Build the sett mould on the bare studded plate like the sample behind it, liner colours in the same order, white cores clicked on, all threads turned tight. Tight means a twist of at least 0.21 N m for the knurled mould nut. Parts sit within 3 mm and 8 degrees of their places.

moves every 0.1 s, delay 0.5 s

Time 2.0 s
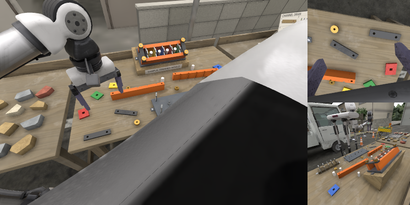C549 R460577320500600500422500437110e405541250 E460550

hold
B501499495
B503497484
B506495468
B509492454
B512490443
B513489436
B513488433
B512488434
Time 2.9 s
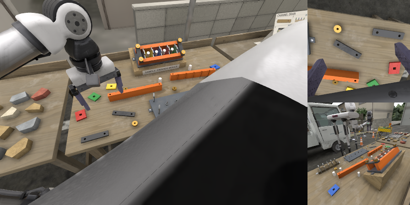C549 R460577320500600500422500437110e406541250 E460550

B511490440
B509492450
B507494463
B504496479
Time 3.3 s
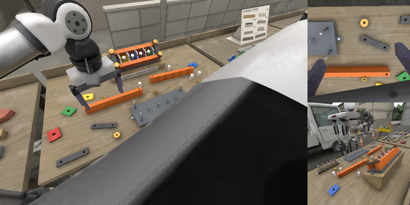C549 R460577320500600500422500437110e406541250 E460550

hold
hold
hold
hold
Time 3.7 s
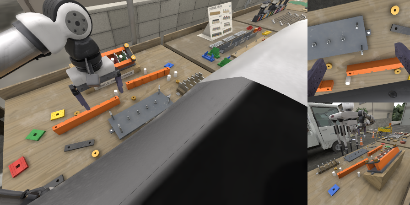C549 R460577320500600500422500437110e406541250 E460550

hold
E505499
E526497
E558493
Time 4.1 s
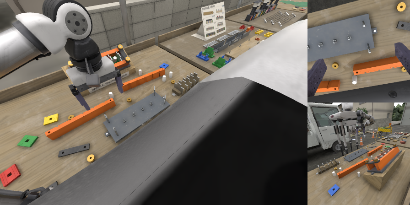C549 R460577320500600500422500437110e406541250 E460550

E591489
E612486
E615486
E600488
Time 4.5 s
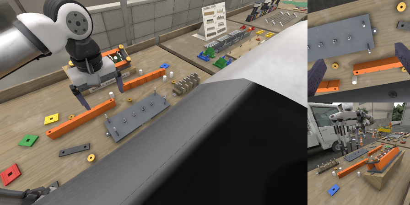C549 R462577321500600500420500440110e406541253 E462550

E568492
hold
hold
hold
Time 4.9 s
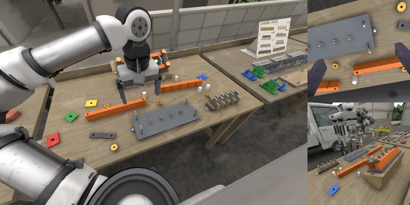C546 R502578328500600500403500478110e423542289 E486547

hold
hold
hold
R493506509500491500500
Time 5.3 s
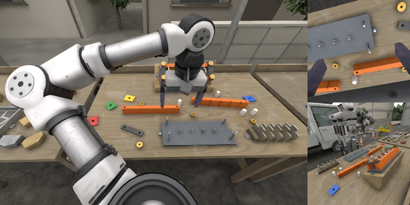C544 R525578324500600500400500501110e439543305 E500545

R485512520500480500470
R478517528500471500500
R474520533500466500500
R473522536500464500500
R473522537500464500500
R472522537501463501500e495497492
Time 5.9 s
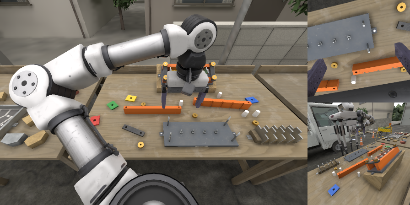C544 R523580327500600500400500492110e437543303 E500545

R472522537501463501500e497500496
R472522536501463500500e495516503
R473523536501463500500e496520507
R473523537500463500500e500511507
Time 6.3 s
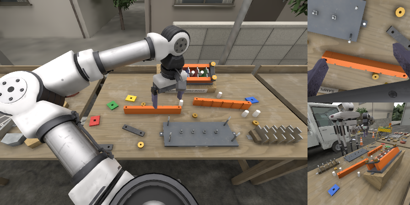C544 R512589342500600499417500444090e433544298 E500545

R473522537500463500500
R472522537501463501500
R473522537501463501500
R473522537501463500500
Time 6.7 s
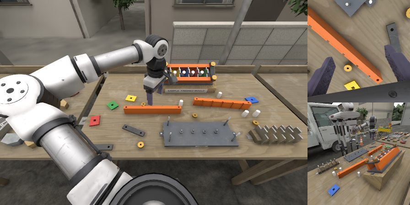C544 R500598358501600500460500408080e431549299 E500545

R473522537500463500500
R473522537500463501500
R474523537501463501500
R474522536501464501500
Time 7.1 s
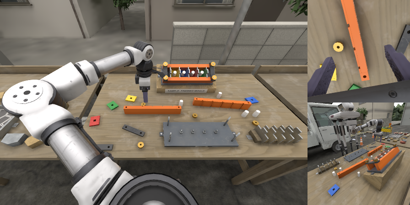C544 R488608374500600500515500401080e433552303 E500545

R475521534500466500500
R479517529501471500500
R485513522501478501500
R492506513501488501500
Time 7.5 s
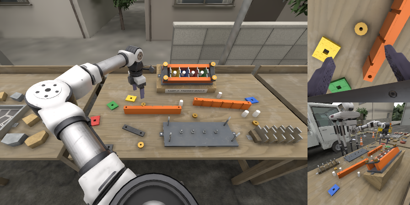C544 R476618390500600499566500425080e437557310 E500545

hold
R500500501
R501500500
R500502499500500500500
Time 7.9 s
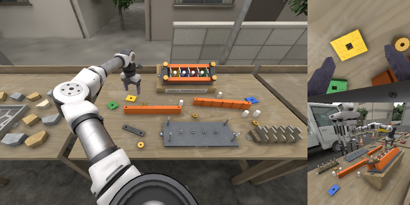C544 R466626404500600500593500463080e444563317 E500545

R498511496500498500500
R496520493500497500500
R496524493500497499500
R497524495
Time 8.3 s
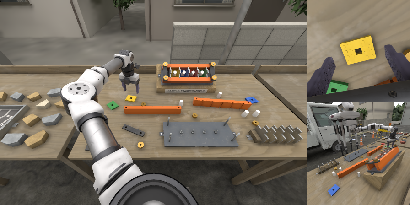C544 R465627406500600500595500470080e444563318 E500545

R499521497
R500515499
R500508499
hold
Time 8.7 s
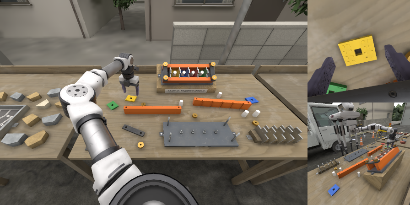C544 R464633404500600500596500472080e442566316 E500545

hold
R500500500500500500479
hold
hold
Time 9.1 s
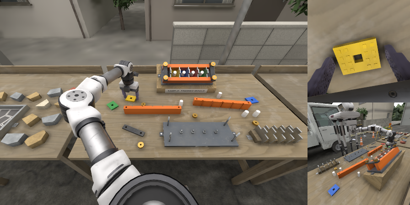C544 R463641403501600500596500473080e441570316 E500545

hold
hold
hold
R500500500500500500495
hold
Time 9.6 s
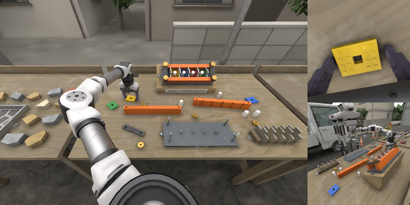C544 R463641403500600500596500473067e441570316 E500545

hold
R503487498500501500500
R507475494500504500500
R518471483500510500500
R529474473500515500500
R535476468500518500500
R537478466499518500500
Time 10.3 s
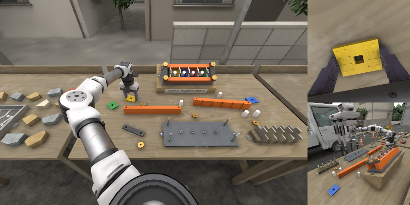C544 R464640403500600500596500473063e441568315 E500545

R538482465499518500500
R539486464499518499500
R540488463499518499500
R540488464500518500500
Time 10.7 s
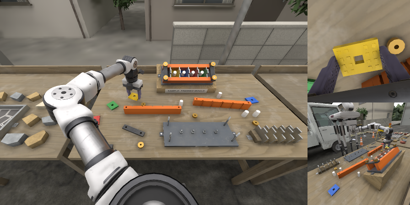C544 R474628392500600501589501454063e437560310 E500545

R540488464500518500500
R540488463499518499500
R540489463499518499500
R540491464500518500500
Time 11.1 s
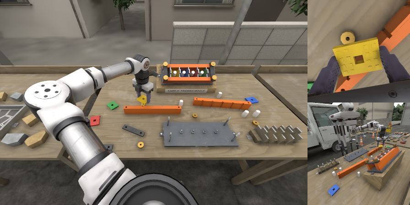C544 R491621377500600500573500432063e435554306 E500545

R541494463500518500500
R541497463499518500500
R540500463499519500500
R538504465500518499500
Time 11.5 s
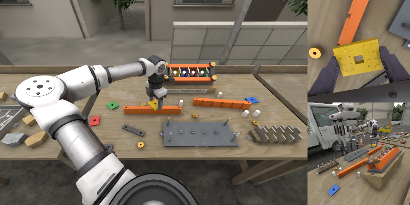C544 R508616361500600500552500415063e436549305 E500545

R531517471500517499500
R524529479499516500500
R516531486499514500500
R509525492500510499500
